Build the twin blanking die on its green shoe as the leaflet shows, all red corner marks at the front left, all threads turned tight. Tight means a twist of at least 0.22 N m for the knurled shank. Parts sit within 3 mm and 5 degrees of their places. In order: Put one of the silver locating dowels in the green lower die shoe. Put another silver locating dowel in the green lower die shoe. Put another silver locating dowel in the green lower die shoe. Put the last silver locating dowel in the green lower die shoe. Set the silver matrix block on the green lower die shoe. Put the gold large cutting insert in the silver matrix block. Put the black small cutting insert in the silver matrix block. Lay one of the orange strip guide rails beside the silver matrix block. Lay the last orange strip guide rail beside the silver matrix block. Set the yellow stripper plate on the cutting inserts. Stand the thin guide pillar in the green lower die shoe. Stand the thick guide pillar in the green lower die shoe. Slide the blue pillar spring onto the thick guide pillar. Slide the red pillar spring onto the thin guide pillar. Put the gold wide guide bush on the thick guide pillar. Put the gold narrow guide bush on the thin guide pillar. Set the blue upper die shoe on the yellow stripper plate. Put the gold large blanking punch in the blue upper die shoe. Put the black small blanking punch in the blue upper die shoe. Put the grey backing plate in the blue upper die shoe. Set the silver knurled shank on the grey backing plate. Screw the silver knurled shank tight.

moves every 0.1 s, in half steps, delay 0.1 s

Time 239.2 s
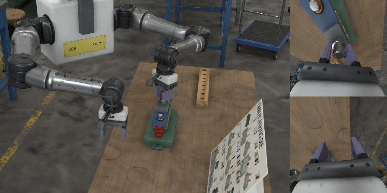C529 R479722572500600500401500515064e400667589 L526714631500600500434500575037e566678702

hold
hold
L500500500500508500500
L500500500500550500500
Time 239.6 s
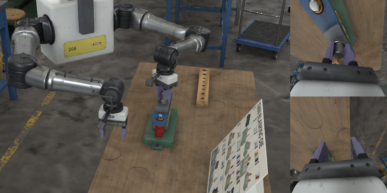C529 R479722572500600500401500515064e400667589 L526714631500600500434500575027e566678702

L500500500500594500500e502492501
L500500500499618502500
L500500500499624502500
L500500500499624502500e502492501
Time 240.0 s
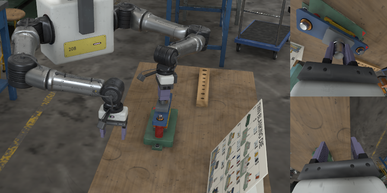C529 R480722572500600500401500515064e400667589 L526714631500600500494500600027e566677702

L500500500499624502500
L500500500500624503500
L500500500500624503500
L499500502500624503500e502492501
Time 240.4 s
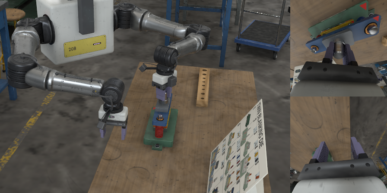C529 R479722572500600500401500515064e400667589 L526714631500600500574500567027e566675702

L499500502500624503500
L499500502500624503500
L499500502500624503500
L499500502502624501500
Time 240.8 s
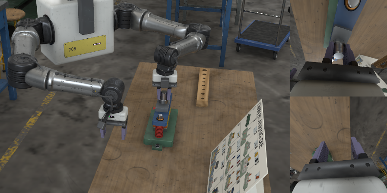C529 R479722572500600500401500515064e400667589 L526714631500600500599500485027e566675702

L499500502502624501500e502490501
L500500503502624501500
L502500501502624501500
L502500501502624501500
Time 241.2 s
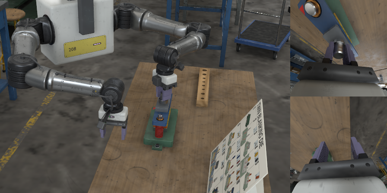C529 R479722572500600500401500515064e400667589 L526714631500600500550500413027e566673702

L502500501502624501500
L502500501502624501500e500496500
L502500501503624500500
L500500500503624500500
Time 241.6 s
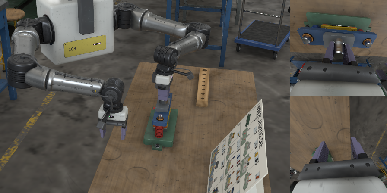C529 R479722572500600500401500515064e400667589 L526714631500600500464500407027e566674703

L500500500503624500500e498496496
L502500501502624501500
L502500501500624500500
L500500500500624500500e502490501
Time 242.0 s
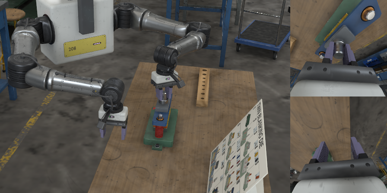C529 R479722572500600500401500515064e400667589 L526714631500600500405500469027e566673703

L500500500500616500500
L500500500500574500500
L500500500500530500500
hold
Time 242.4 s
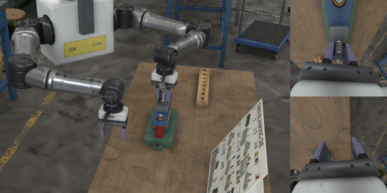C529 R479722572500600500401500515064e400667589 L526714631500600500406500534027e566672702

hold
L500500500500498500510
hold
hold
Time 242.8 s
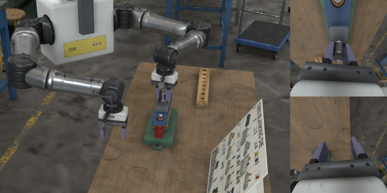C529 R479722572500600500401500515064e400667589 L526714631500600500406500535027e566672702

hold
hold
hold
L500500500500492500500
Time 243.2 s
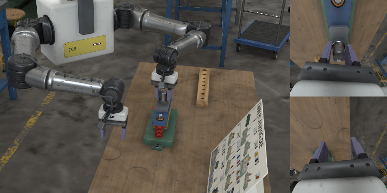C529 R479722572500600500401500515064e400667589 L526714631500600500406500535037e566672702

L500500500500452500500
L500500500500406500500
L500500500501382498500
L500500500501376498500e500498500
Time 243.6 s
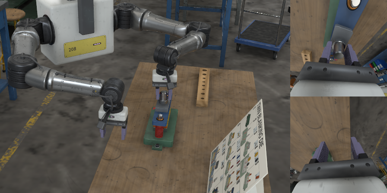C529 R479722572500600500401500515064e400667589 L526714631500600500400500491037e566673702

L500500500500376500500
L502500501500376500500
L502502501500376500500
L500500500501376498500e500502500
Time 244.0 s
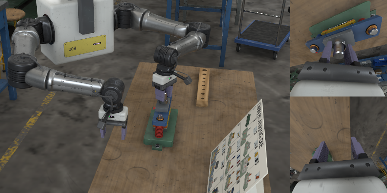C529 R480722572500600500401500515064e400667589 L527714631500600500445500417037e566673702

L498500499501376498500
L498500499501376498500
L500500500500376500500e500500500
L500500500500378500500
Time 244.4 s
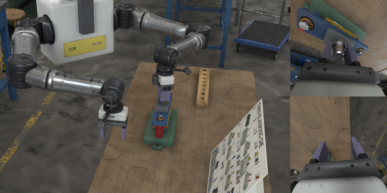C529 R479722572500600500401500515064e400667589 L526714631500600501530501405037e566674702

L502500501500376500500
L500500500500376500500
L500500500501376498500e500500500
L500500500501376498500
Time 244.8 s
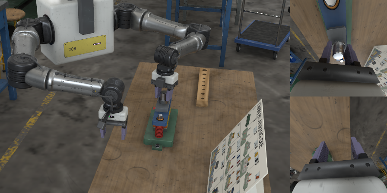C529 R479722572500600500401500515064e400667589 L526714631499600500593501463037e566675702

L500500500500376500500
L500500500500378500500
L500500500500376500500e500500500
L500500500500376500500
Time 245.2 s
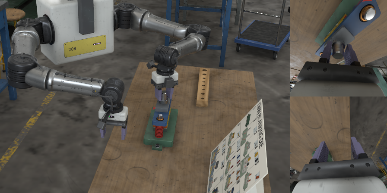C529 R479722572500600500401500515064e400667589 L526714631499600500587500549037e566676702

L500500500500376500500
L500500500501376498500
L500500500501376498500
L500500500500376500500e500500500
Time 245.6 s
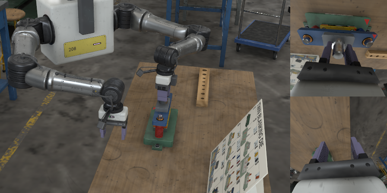C529 R479722572500600500401500515064e400667589 L526714631500600500516500599037e566676702

L500500500500376500500
L500500500500384500500
L500500500500426500500
hold
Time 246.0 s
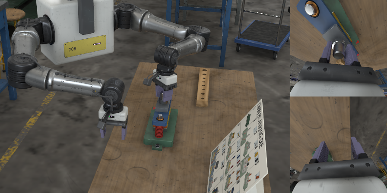C529 R480722572500600500401500515064e400667589 L526714631499600500437500578037e566677702

hold
L500500500500500500500
hold
hold
L500500500500500500463
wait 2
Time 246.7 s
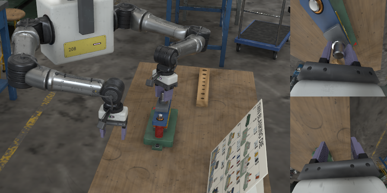C529 R479722572500600500401500515064e400667589 L526714631499600500433500575037e566678702

hold
hold
hold
L500500500500508500500
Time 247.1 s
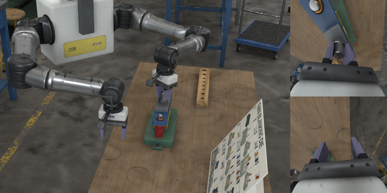C529 R479722572500600500401500515064e400667589 L526714631499600500433500575028e566678703

L500500500500550500500
L500500500500596500500
L500500500500618500500e502490501
L500500500500622500500
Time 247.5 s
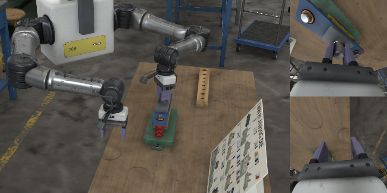C529 R479722572500600500401500515064e400667589 L527714631500600500473500596027e566678702

L500500500499624502500
L499500502499624502500
L499500502499624502500e502492501
L499500502499624502500
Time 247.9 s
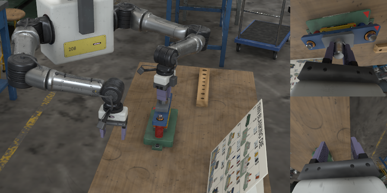C529 R479722572500600500401500515064e400667589 L526714631500600500557500582027e566676702

L499500502500624503500
L499500502500624503500
L500500503500624503500e502492501
L500500503500624503500
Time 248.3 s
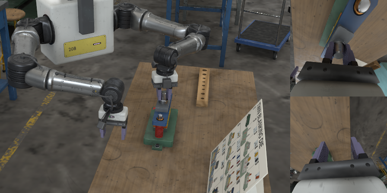C529 R479722572500600500401500515064e400667589 L526714631500600500600500507027e566675702

L500500503500624503500
L500500503502624501500
L500500503502626501500
L500500503502624501500e500494500
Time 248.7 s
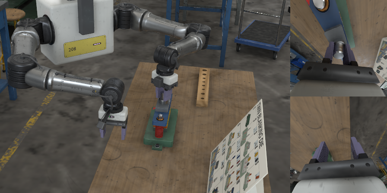C529 R479722572500600500401500515064e400667589 L526714631500600500568500427027e566674702

L500500503502624501500
L502500501502624501500
L502500501502624501500
L502500501503624500500e500490497
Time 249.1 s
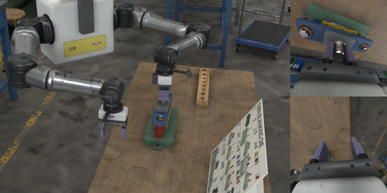C529 R479722572500600500401500515064e400667589 L526714631500600500486500401027e566674703

L502500501503624500500
L502500501503624500500
R500498500 L502500501502624501500
L500500500500624500500e500496500
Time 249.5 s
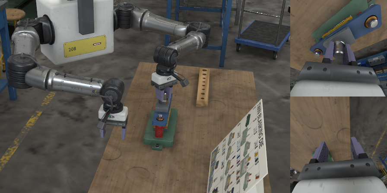C529 R479722572500600500401500515064e400667589 L526714631500600500414500449027e566673703

L501500498500624500500
L501500498500616500500
L500500500500576500500
hold
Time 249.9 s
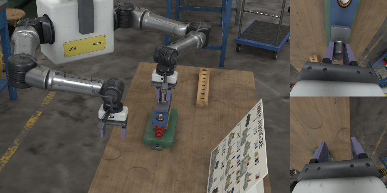C529 R479722572500600500401500515064e400667589 L526714631500600500404500530027e566673703

hold
hold
L500500500500500500510
L500500500500500500509
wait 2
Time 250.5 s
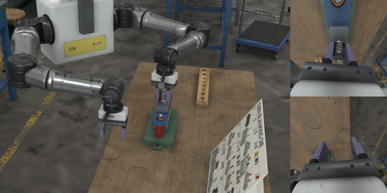C529 R479722572500600500401500515064e400667589 L526714631500600500406500535028e566673703

hold
hold
L500500500500474500500
L500500500500430500500e498496496
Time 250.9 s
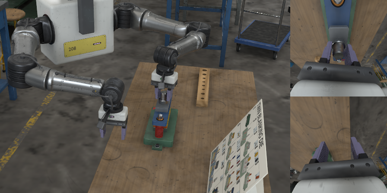C529 R479722572500600500401500515064e400667589 L526714631500600500406500534036e566673703

L500500500500396500500
L500500500501384498500
L500500500503382500500
L500500500500382500500e500498500
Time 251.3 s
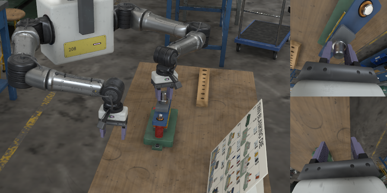C529 R479722572500600500401500515064e400667589 L526714631500600501408501462036e566673702

L500500500500382500500
L500500500501382498500
L500500500501382498500
L500500500500382500500
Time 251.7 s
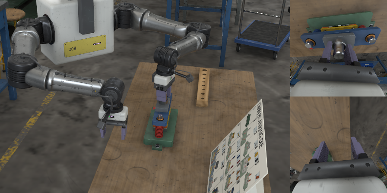C529 R479722572500600500401500515064e400667589 L526714631500600501467501406036e566673702

L500500500500382500500e500500500
L500500500501384498500
L500498500501382498500
L500500500500382500500
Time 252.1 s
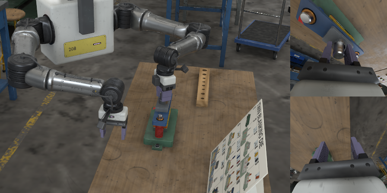C529 R479722572500600500401500515064e400667589 L526714631500600501549501413036e566674702

L500502500500408500500e500500500
L500500500500452500500
hold
L500500500
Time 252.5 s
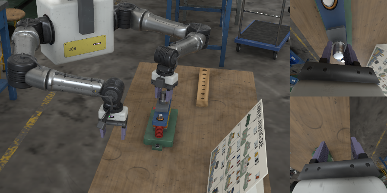C529 R479722572500600500401500515064e400667589 L526714631499600501587501450036e566674702

hold
L500500500500502500463
L500500500
hold
hold
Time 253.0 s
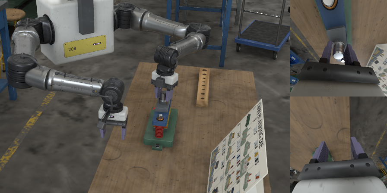C529 R479722572500600500401500515064e400667589 L526714631499600501586501449036e566674702

hold
hold
L500500500500522500500
L500500500500560500500
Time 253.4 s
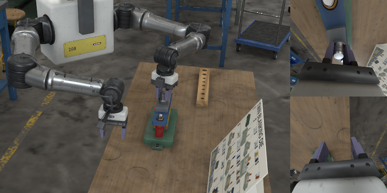C529 R479722572500600500401500515064e400667589 L526714631499600501586501449027e566674702

L500500500500590500500
L500500500500600500500
L500500500500602500500
L500500500500602500500e502490501
